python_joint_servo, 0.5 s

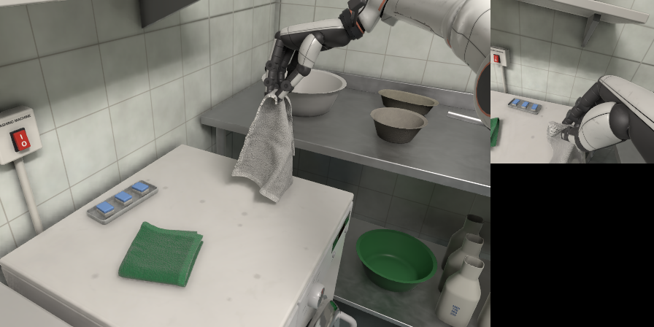R joints 7 38 51 24 90 -73, 769 128 269, -14 42 -90, 76 62 18, 0, tips 23 57 177, 30 78 179, 6 70 178, -18 70 172, -40 73 155. Torso joints 431. Camera -22 363 546, 85 -18 -49, -19 -98 2
arm.servo_j([0.118, 0.660, 0.895, 0.425, 1.563, -1.267])
arm.gripper.move(0.000)
arm.move_thumb(0.023, 0.057, 0.177)
arm.move_index(0.030, 0.078, 0.179)
arm.move_middle(0.006, 0.070, 0.178)
arm.move_ring(-0.018, 0.070, 0.172)
arm.move_little(-0.040, 0.073, 0.155)
torso.move(0.431)

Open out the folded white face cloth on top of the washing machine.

arm.servo_j([0.082, 0.626, 0.859, 0.422, 1.384, -1.046])
arm.move_thumb(0.026, 0.095, 0.160)
arm.move_index(0.028, 0.055, 0.170)
arm.move_middle(0.006, 0.060, 0.173)
